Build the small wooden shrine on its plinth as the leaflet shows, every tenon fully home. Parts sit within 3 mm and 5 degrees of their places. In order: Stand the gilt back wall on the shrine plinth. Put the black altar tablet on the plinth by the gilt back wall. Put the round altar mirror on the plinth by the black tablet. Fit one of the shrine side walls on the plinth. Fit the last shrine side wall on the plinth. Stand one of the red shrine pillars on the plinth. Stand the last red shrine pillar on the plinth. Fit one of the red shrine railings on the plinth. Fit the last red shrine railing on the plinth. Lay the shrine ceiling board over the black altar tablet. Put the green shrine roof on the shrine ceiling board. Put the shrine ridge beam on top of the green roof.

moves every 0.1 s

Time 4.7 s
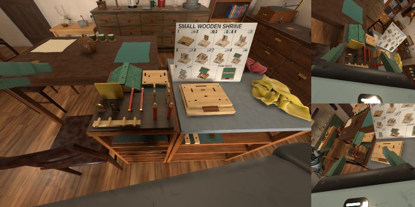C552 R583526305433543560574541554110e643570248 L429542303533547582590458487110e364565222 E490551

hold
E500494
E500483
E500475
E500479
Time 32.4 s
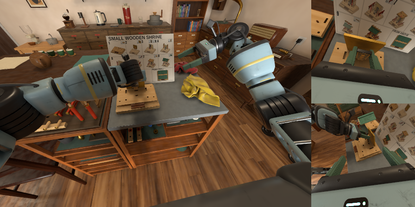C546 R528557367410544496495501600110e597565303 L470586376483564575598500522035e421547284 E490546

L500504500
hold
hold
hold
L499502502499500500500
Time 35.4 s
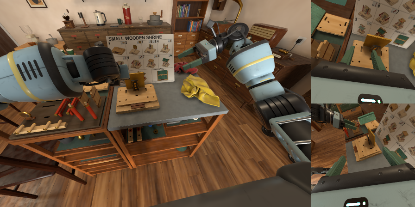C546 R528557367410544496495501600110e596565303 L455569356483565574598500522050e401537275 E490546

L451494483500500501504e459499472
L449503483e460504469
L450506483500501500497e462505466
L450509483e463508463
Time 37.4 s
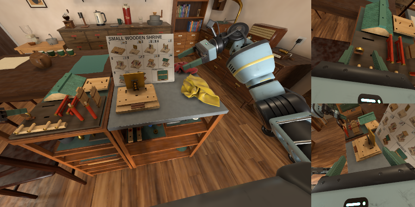C546 R528557367410544496495500600110e597565303 L354588319485564575598501519057e360546201 E490546

L491522497
L498513499
hold
hold
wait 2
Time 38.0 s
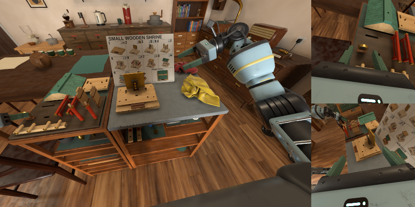C546 R528557367410544496495501600110e596565303 L352594318485564575598501519056e360547200 E490546

L499506508
L497512516
L497516518
L497513515
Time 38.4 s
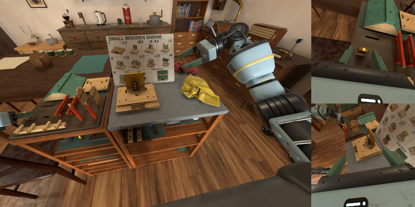C546 R528557367410544496495501600110e597565302 L351598323485565575598501519056e360548206 E490546

L498507509
hold
hold
L500500500500499500460
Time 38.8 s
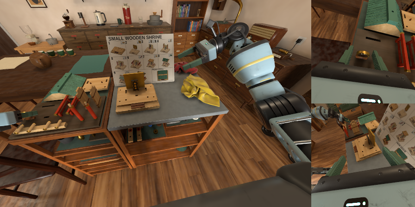C546 R528557367410544496495501600110e596565303 L350600325485564575598501519056e360548209 E490546

L500500500500499500460
L501500500500500500460
L500500500500500500462
hold
hold
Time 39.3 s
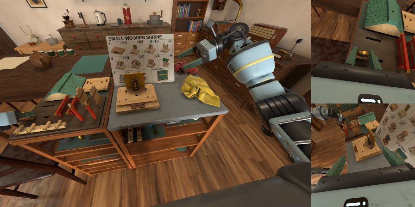C546 R528557367410544496495501600110e596565303 L350600325484564575598501520035e360549209 E490546

hold
L500490500
L500478500
L500465499
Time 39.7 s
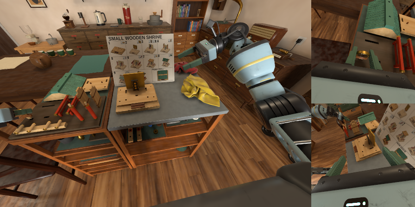C546 R528557367410544496495501600110e597565303 L350596325484564575598501520035e360548208 E490546

L501457499e499490497
L505451501e499489500
L510450503e500490504
L521455507
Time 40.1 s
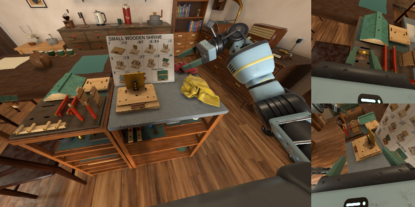C546 R528557367410544496495501600110e596565303 L352576326484565575598500520035e360544208 E490546

L532462510
L541475513
L546486515
L549494516
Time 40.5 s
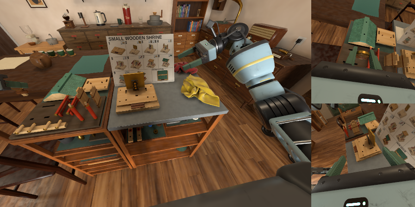C546 R527557367410544496495501600110e596565303 L371564332484565575598501520035e360541216 E490546

L550498516e506493531
L551500516e507493532
L550500516e511493534
L550501516e513494536
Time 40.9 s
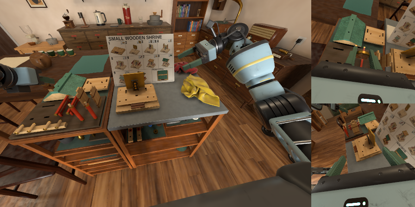C546 R527557367410544496495501600110e596565303 L393564339484564575598501520035e364539229 E490546

L550499516e516494538
L551500516e519494539
L551499516500500500500
L550499516
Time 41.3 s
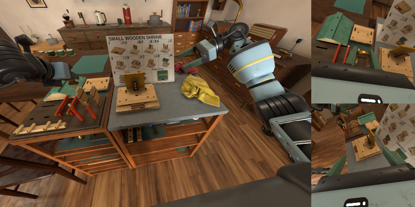C546 R527557367410544496495500600110e596565303 L412563346484564575598501521035e371536246 E490546

L550500516
L550500516500499500500e530495538
L550500516e533493535
L550500516e534495533
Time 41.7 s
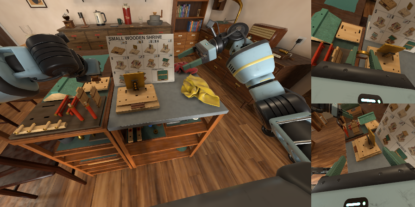C546 R527557367410544496495501600110e596565303 L436563354483565574598501522035e384534262 E490546

L550500516e537496531
L550501516e539497529
L550502516e542498527
L548510515e540503523
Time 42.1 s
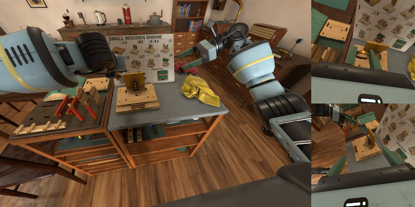C546 R528557367410544496495501600110e596565303 L455564360483565574598501522035e401533275 E490546

L544520514e540508521
L535532512
L526541508
L515545505
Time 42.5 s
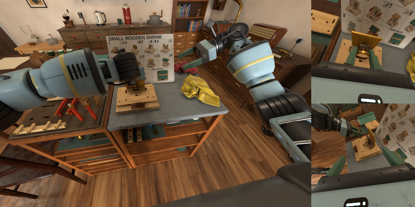C546 R527557367410544496495501600110e596565303 L470577366483565574598501522035e415539282 E490546

L507542502
L502533500
L501523500
L500511500
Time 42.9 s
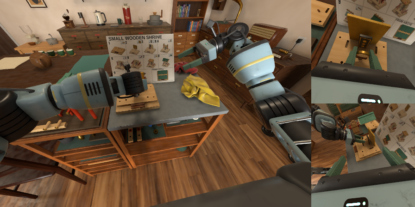C546 R528557367410544496495501600110e596565303 L472592366483564575598501522035e417547283 E490546

L500504500
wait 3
L500502500
L499504500501499499500
L499506500
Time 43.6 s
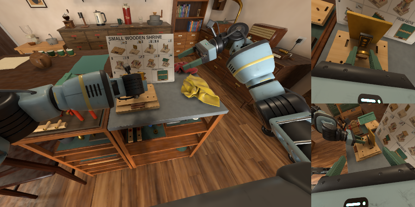C546 R528557367410544496495501600110e596565303 L472593366483564575598500522035e417549283 E490546

L500506500e502500501
L500506500
L500505500
L500504500
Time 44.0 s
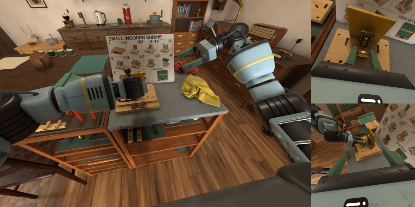C546 R528557367410544496495501600110e596565303 L472595366483564575597500522035e417549283 E490546

hold
hold
L500503500
L500506500
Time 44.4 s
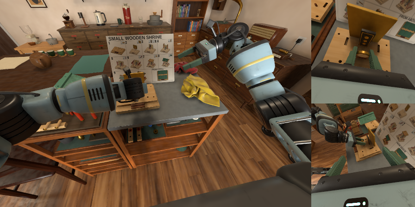C546 R528557367410544496495501600110e596565303 L472597366483564575597500522035e417550283 E490546

hold
L500501500500500500518
hold
hold
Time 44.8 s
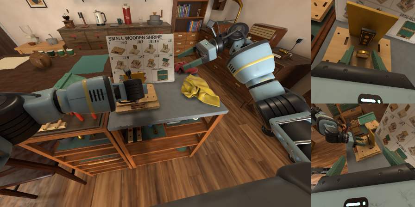C546 R528557367410544496495501600110e596565303 L472597366483564575597500522052e417550283 E490546

hold
L500498500
L499488499
L497476499500500500495
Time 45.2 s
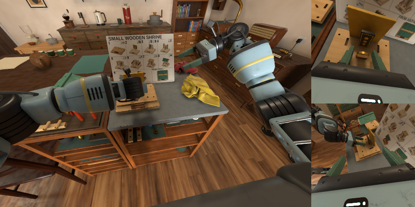C546 R528557367410544496495501600110e596565302 L472594366483564575597500522053e417549283 E490546

L490464497
L481458493498500500494
L468463489497501500500e470475487
L459472487497501500497
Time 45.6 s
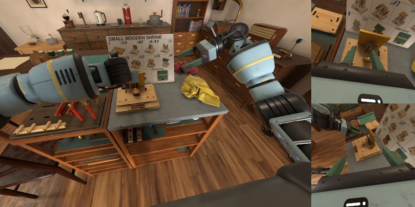C546 R527557367410544496495501600110e596565303 L464580363483565574598500522044e409540280 E490546

L452482485496501500500
L450490483496500499494
L449493483496500499500
L449495483496501500497e463495470
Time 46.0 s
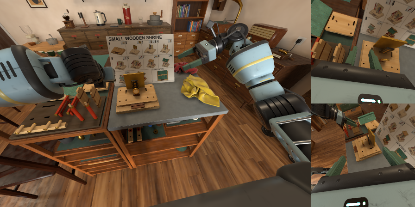C546 R528557367410544496495501600110e596565303 L440574355485570570598501521032e391538269 E490546

L450496484496501500500
L455499485496501499500
L469508489
L484514495
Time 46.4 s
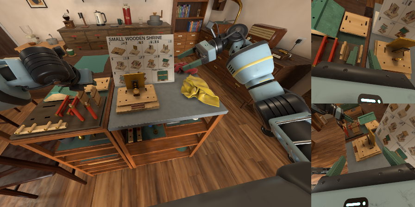C546 R528558367410544496495501600110e597565303 L424576350487573567598500519032e379538257 E490546

L495512498
L499504500499499500503
hold
L500499500500500500497
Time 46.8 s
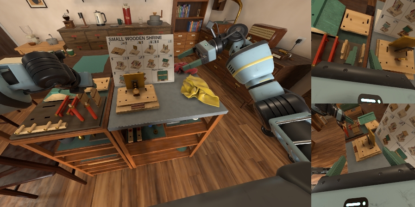C546 R527558367410544496495501600110e596565303 L423578349486573566598501520032e378540256 E490546

hold
hold
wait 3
L500507502
L500514503
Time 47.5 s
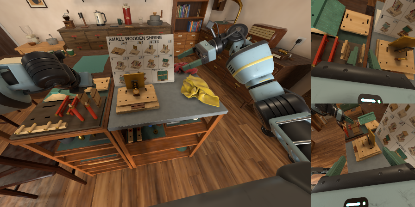C546 R527558367410544496495501600110e596565303 L423577349486573567598501520030e378540256 E490546

L500519504
L501518504
L500516504
L500513503
